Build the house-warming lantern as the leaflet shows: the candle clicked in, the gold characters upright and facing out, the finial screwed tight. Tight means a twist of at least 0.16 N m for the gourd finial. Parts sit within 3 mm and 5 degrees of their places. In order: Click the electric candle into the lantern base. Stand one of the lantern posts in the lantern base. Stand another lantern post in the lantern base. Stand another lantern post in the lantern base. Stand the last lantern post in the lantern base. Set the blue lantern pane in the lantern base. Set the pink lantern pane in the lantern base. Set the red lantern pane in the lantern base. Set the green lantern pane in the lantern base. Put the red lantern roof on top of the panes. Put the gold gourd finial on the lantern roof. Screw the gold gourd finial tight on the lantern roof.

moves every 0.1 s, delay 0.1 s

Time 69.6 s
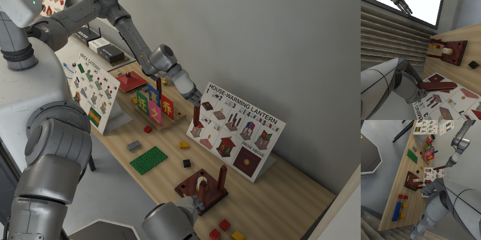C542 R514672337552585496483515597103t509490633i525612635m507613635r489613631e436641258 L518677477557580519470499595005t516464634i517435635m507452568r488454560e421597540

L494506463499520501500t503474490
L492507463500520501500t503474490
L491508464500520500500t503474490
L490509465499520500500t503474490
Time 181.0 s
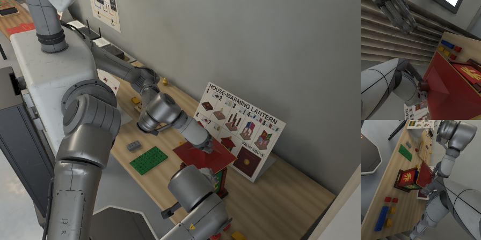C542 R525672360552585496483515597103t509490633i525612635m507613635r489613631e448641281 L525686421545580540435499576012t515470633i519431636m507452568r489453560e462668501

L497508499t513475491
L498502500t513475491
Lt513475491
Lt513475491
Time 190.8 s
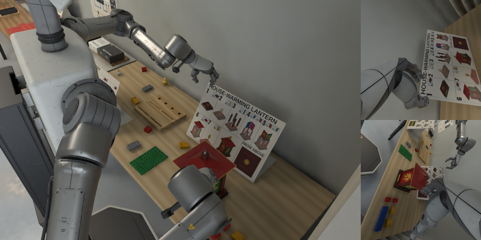C542 R525672360552585496483515597103t509490633i525612635m507613635r489613631e447641281 L527676521507594533401503512049t513481634i525416635m507416635r489457571e426625563

L485500556495488500500m500498500e468491512
L483501556495488500500
L482500555496489500500
L480501555496489500500
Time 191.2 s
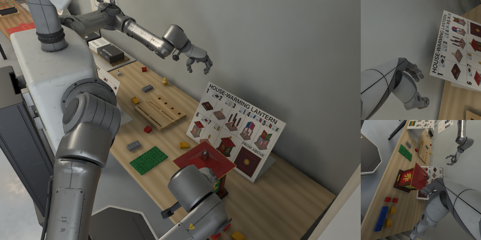C542 R525672360552585496483515597103t509490633i525612635m507613635r489613631e447641281 L521676544501596527400503494054t513484634i525414635m507414635r489457571e412621568

L479502553496489500500
L477502554495488500500e473491505
L476502553495488499500e474490504
L474503552496488499500e474490503
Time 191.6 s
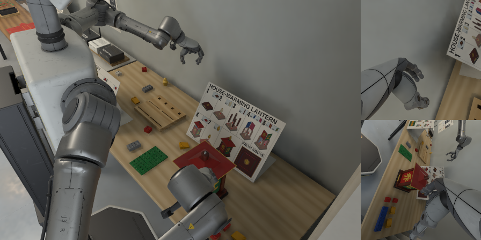C542 R525672360552585496483515597103t509490633i525612635m507613635r489613631e447641281 L513677564497598521402502480054t513484634i525414635m507414635r489457571e403619569

L472504551496489499500e475492502
L471504550496489499500e476493501
L470506549496488498500e477495500
L470506549496488498500e481493500
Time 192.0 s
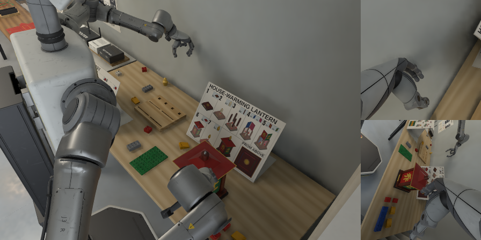C542 R525672360552585496483515597103t509490633i525612635m507613635r489613631e448641281 L502679585496599513407501464054t513484634i525414635m507414635r489457571e392615570

L469508548496489498500
L468508547496489498500
L467511547496488498500
L469514546496488498500
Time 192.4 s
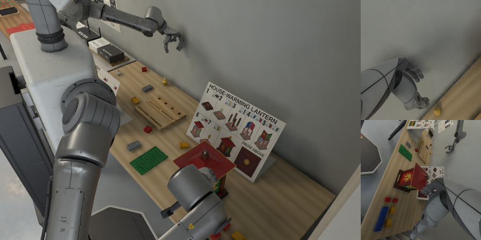C542 R525672360552585496483515597103t509490633i525612635m507613635r489613631e448641281 L487683607497600505415501447052t513484634i525414635m507418635r489457571e382613570

L474519541496489498500m499494500
L481524533497491499500m498491500
L490533521498494500500m498488501
L498543511498496501500m498485501
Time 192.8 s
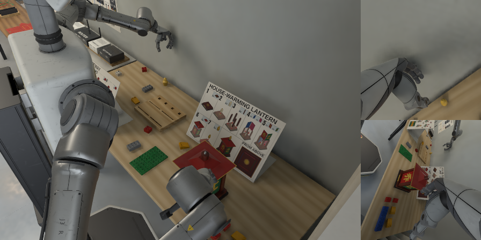C542 R524672359552585496483515597103t509490633i525612635m507613635r489613631e448641281 L476691621501600502423502437049t513484634i525414635m508423634r489457571e380617569

L503554506m498484501
L505559503m498483500e520533496
L506558502m499482499e522532495
L507553502m499482499e524531494
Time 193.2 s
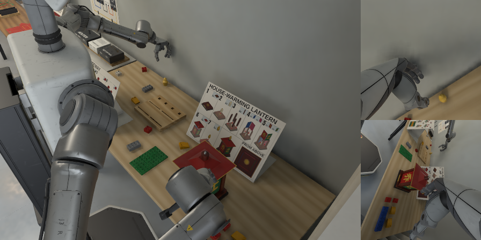C542 R524672360552585496483515597103t509490633i525612635m507613635r489613631e448642281 L475712622502600502425503434051t513484634i525414635m506420636r489457571e383631567

L507546502m500482499e523525494
L508540502m501481499
L508533503m501481499
L509525503m501482499
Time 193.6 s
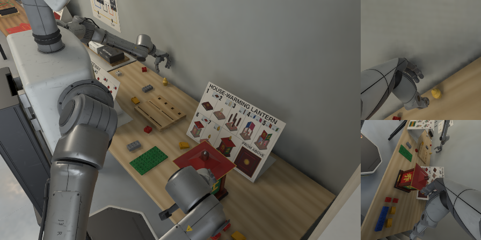C542 R524672359552585496483515597103t509490633i525612635m507613635r489613631e448641281 L474728622503600503425504434052t513484634i525414635m506417635r489457571e387642564

L509517502m501481499
hold
Lm501482498
Lm501482498
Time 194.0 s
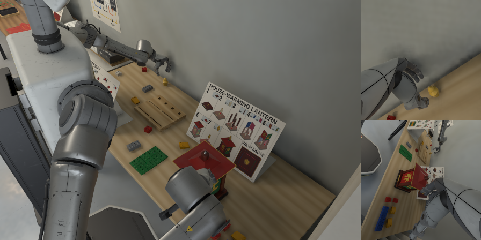C542 R524672359552585496483515597103t509490633i525612635m507613635r489613631e448641281 L474732622504600503426505433053t513484634i525414635m506415636r489457571e388644563

hold
hold
L516517503495505508500
L520530504494506510500
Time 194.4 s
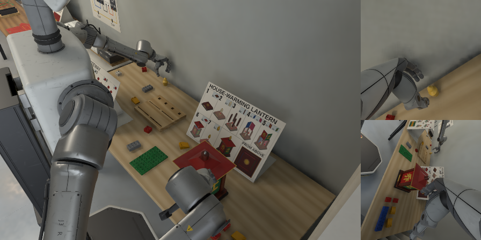C542 R524672359552585496483515597103t509490633i525612635m507613635r489613631e448641281 L474733622504600502426505433054t513484634i525414635m507414635r489457571e390645562

L520537504496506510500
L518535505t500498500i500501500m501491500
L515528505t501496500i500505500m500498500
L514518504t501495500m500499500
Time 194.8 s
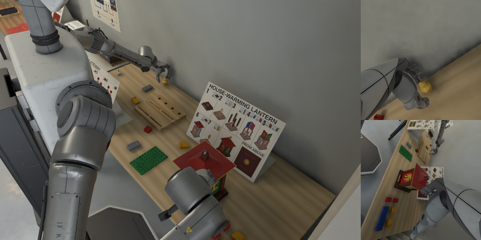C542 R524672359552585497483515597103t509490633i525612635m507613635r489613631e449641281 L475745621502600499425501433050t513484634i525414635m507421635r489457571e398650560

L512509502t501496500i500505500m500494501
Lt501496500i500504500
Lt500501500i500504500m501484503
Li500504500
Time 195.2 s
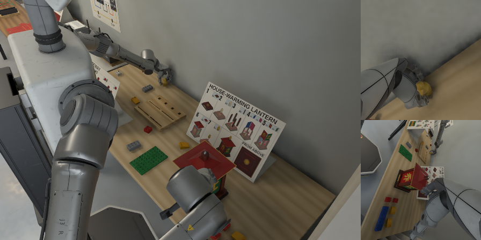C542 R524672359552585496483515597103t509490633i525612635m507613635r489613631e448641281 L477750623500600501424500435035t514479634i525420635m506437633r489457571e403653558

Li500504500
Li500504500
Li500504500
Li500504500
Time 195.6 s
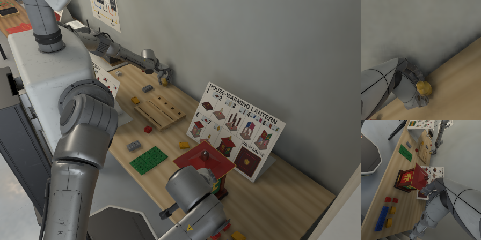C542 R524672359552585496483515597103t509490633i525612635m507613635r489613631e448641281 L477749623498600500423499436033t513481634i525425635m506437633r489457571e403652558

Li500504500
Li500504500
Li500504500
Li500504500
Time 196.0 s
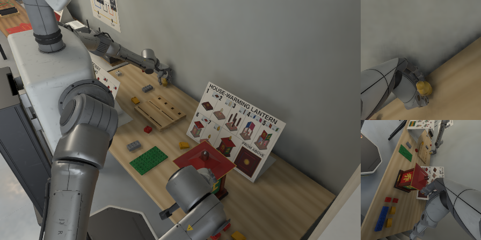C542 R524672360552585496483515597103t509490633i525612635m507613635r489613631e448641281 L477749623498600500423499436031t513481634i525430635m506437633r489457571e403652558

Li500504500
Li500504500
Li500504500
Lt500497500i501500500m501488503
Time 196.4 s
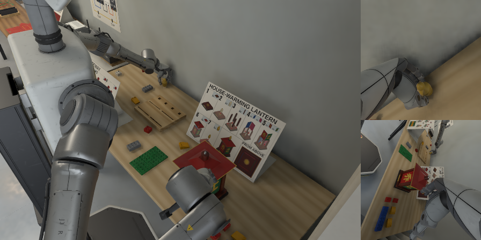C542 R524672360552585496483515597103t509490633i525612635m507613635r489613631e448641281 L477749623498600500423499436029t513481634i525434635m506437633r489457571e404652558

Lt501489499i500503499m500499501r500500499
Lt502481497i499506497m500502500r500500497
Lt502476495i498510496m500503498
Lt502478495m500500499r500500497
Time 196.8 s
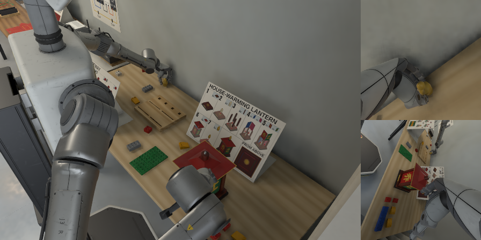C542 R525672360552585496483515597103t509490633i525612635m507613635r489613631e448641281 L478750623497600500423498436022t514477634i526435635m506443632r489457569e405652559

Lt502476495i498512497m500501500r500500497
Lt502477495r500500497
Lt502477494m500501499r500500497
Lt502477495i497513496r500499497
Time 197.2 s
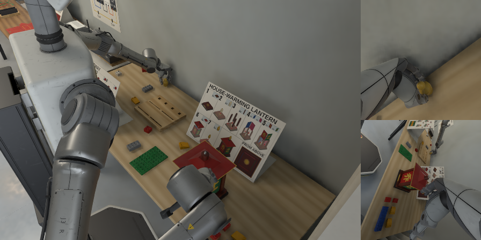C542 R525672360552585496483515597103t509490633i525612635m507613635r489613631e448641281 L478749623497600499423497436021t514477634i526435636m506444632r489457566e405651559

L504499497t502477494r500499497
L504492497t502477495r500499497
L505481497t502477494r500499498
L506468496499503501500t502478494r500499498
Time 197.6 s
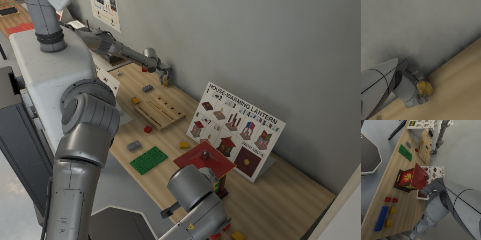C542 R525672360552585496483515597103t509490633i525612635m507613635r489613631e448641281 L478748623496600498423495436021t514476634i526434636m506444632r489455562e403649560

L506458494499505500500t502478494i498514495r500499499e486469515
L508452488499507500500t502478495r500498499e484465515
L510450480499508500500t502478495e482465514
L511452471499508500500t502479495m500502499e480468511
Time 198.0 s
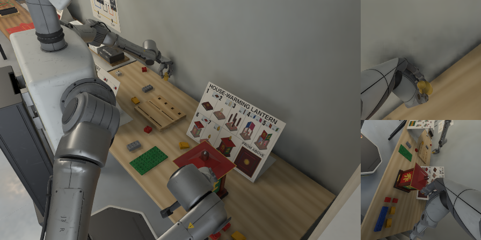C542 R525672360552585496483515597103t509490633i525612635m507613635r489613631e448641281 L479734621495600498420495440021t514475634i527434636m506443632r489454560e397640564

L510455463499508500500t501480495i496515494m500504498e481471509
L510459457499508500500t501480495i496516494e485474507
L511463453499508500500t501480495e489478505
L512467451498508500500t501480495e492483503
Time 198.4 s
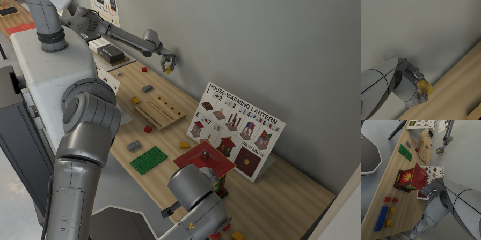C542 R525672360552585496483515597103t509490633i525612635m507613635r489613631e448641281 L484714605495600499413495450021t514475634i526433636m506442632r489453560e387626568

L512471449498509500500t501480495
L512474448499509500500t501480495
L512476446499508500500t501480495
L512477445499508500500t501480495
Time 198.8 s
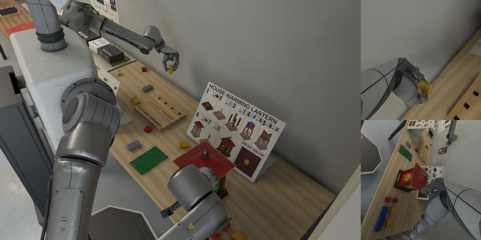C542 R525672360552585496483515597103t509490633i525612635m507613635r489613631e448641281 L489703585496600499408495460021t514475634i526433636m506442632r489453560e384622569

L512479444499508500500t501480495
L512481444499508500500t501480495e511498501
L513482444499508500500t501480495e516499501
L512484445499508500500t501480495
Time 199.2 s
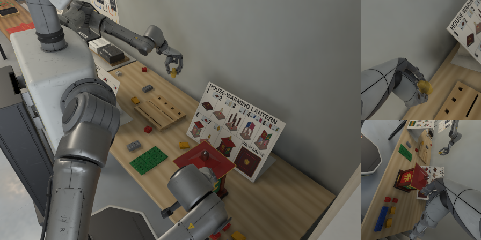C542 R525672360552585496483515597103t509490633i525612635m507613635r489613631e448641281 L494695563496600498405495470021t514475634i526433636m506442632r489453560e388621569

L511485445499508500500t501480495
L511486444499508500500t501480495
L511486445499508500500t501480495
L511488445499508500500t501480495
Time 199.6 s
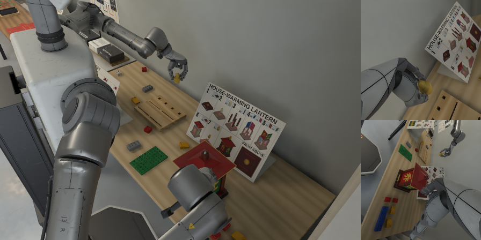C542 R525672360552585496483515597103t509490633i525612635m507613635r489613631e448641281 L500689540496600498402495481021t514475634i526433636m506442632r489453560e396625569

L511489445499508500500t501480495e532508496
L511489445499507500500t501480495e535507495
L511490445499507500500t501480495
L510491445499508500500t501480495
